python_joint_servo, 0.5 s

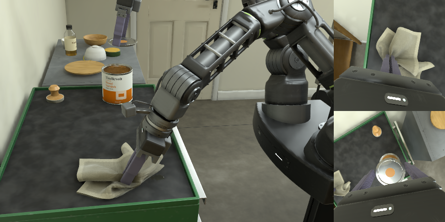R joints -5 25 -9 61 -18 81 9, 611 -328 1185, 20 -4 -98, -23 -97 0, 102. L joints 121 -62 101 103 -112 -45 130, 625 160 984, 42 -6 -90, -12 -99 1, 5. Torso joints 596. Camera 675 814 1489, -18 -87 -45, -98 18 5
right.servo_j([-0.088, 0.444, -0.161, 1.063, -0.313, 1.410, 0.163])
right.gripper.move(0.102)
left.servo_j([2.108, -1.083, 1.758, 1.789, -1.947, -0.790, 2.262])
left.gripper.move(0.005)
torso.move(0.596)

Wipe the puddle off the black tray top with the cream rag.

right.servo_j([-0.088, 0.442, -0.161, 1.061, -0.313, 1.415, 0.161])
right.gripper.move(0.092)
left.servo_j([1.873, -0.975, 1.673, 2.129, -1.915, -0.681, 2.133])
left.gripper.move(0.000)
torso.move(0.594)
